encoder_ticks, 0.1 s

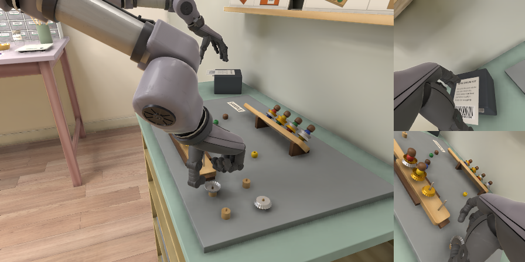R joints -15 49 66 96 -36 -65, 304 -595 42, 0 0 -100, 96 29 0, 26, tips 16 18 108, 23 74 110, 5 43 74, -11 40 66, -27 37 59. L joints 31 -18 51 155 48 -165, 622 -26 130, 0 0 -100, -100 0 0, 96, tips 15 12 123, 26 -105 124, 5 -106 125, -16 -106 122, -40 -102 103. Torso joints 649. Base. Camera 97 -961 351, 39 81 -45, 90 -44 -2
1872,2609,2802,3141,1644,1312,26,16,18,108,23,74,110,5,43,74,-11,40,66,-27,37,59,2400,1844,2632,3817,2590,172,96,15,12,123,26,-105,124,5,-106,125,-16,-106,122,-40,-102,103,649,0,0,2048

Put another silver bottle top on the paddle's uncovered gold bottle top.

1911,2607,2731,3182,1609,1235,26,16,18,108,23,74,110,5,43,74,-11,40,66,-27,37,59,2400,1844,2632,3817,2590,172,96,15,12,123,26,-105,124,5,-106,125,-16,-106,122,-40,-102,103,649,0,0,2048
